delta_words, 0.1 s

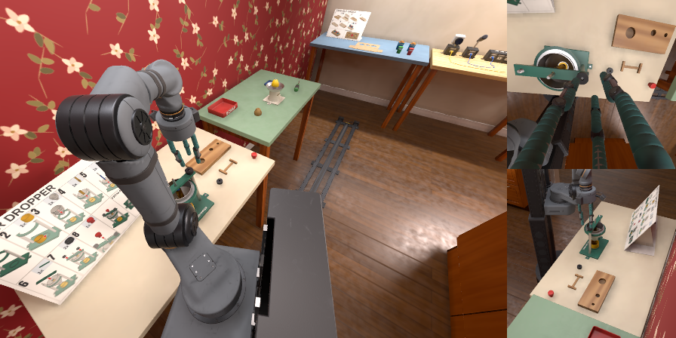R -233 491 495, -5 99 12, -31 -12 94, 48. Base. Camera 756, 0 74 67, 100 0 0

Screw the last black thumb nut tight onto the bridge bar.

R right 18 away 24 tipaway 7 ccw 6 B500500500
